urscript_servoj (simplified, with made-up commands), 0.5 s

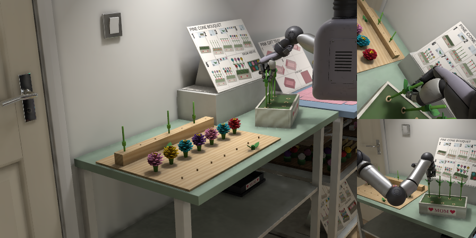R joints 144 128 58 113 -106 -76 -6, 358 -459 947, 5 6 -100, 100 -6 4, 3, tips 13 25 105, 14 43 105, 6 37 56, -8 34 50. Torso joints 768. Base. Camera -15 1337 1311, 37 -89 -27, -93 -38 -5
servoj([2.5190, 2.2356, 1.0190, 1.9684, -1.8531, -1.3198, -0.1051])
rq_move(245)
set_thumb([0.013, 0.025, 0.105])
set_index([0.014, 0.043, 0.105])
set_middle([0.006, 0.037, 0.056])
set_ring([-0.008, 0.034, 0.050])
set_torso([0.768])
set_base([0.000, 0.000, 0.0000])

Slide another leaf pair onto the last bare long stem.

rq_move(228)
set_thumb([0.013, 0.021, 0.105])
set_index([0.013, 0.048, 0.107])
set_middle([0.006, 0.037, 0.057])
set_base([0.000, 0.000, 0.0001])
